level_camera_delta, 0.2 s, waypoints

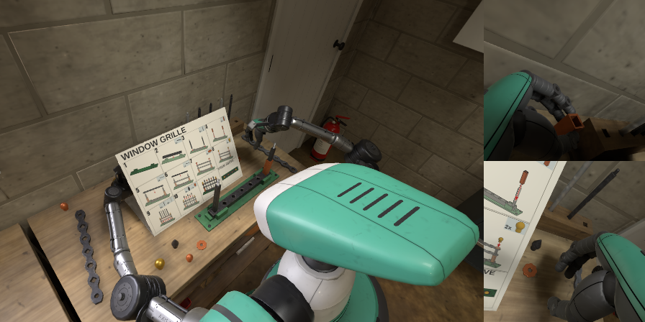R 142 663 753, -2 100 -1, -42 0 91, 32, tips 15 23 124, 24 70 126, 7 70 125, -10 40 66, -21 39 59. L -238 746 683, 70 23 67, 69 0 -72, 17, tips 15 -29 124, 24 -62 126, 6 -61 126, -10 -40 63, -21 -39 56. Base. Camera 815, 11 71 69, 99 -15 0

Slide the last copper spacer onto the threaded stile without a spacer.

R500500500500500500501t500500500r500500499l500500499 L500500500500500500485t501487497i499508498m500507497r500500499l500500499 B500500500
